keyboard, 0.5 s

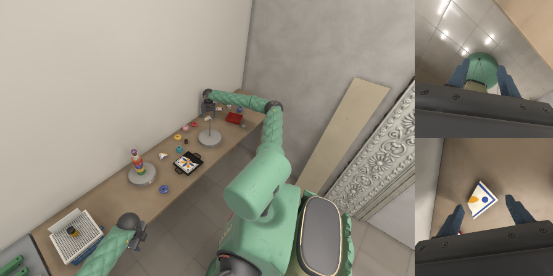R 4 1105 1341, 0 100 0, 100 0 -9, 79. L -316 1043 346, 0 100 0, 24 0 97, 52. Base. Camera 1139, 0 71 70, 100 1 0

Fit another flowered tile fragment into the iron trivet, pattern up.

R> a2 f10 s1
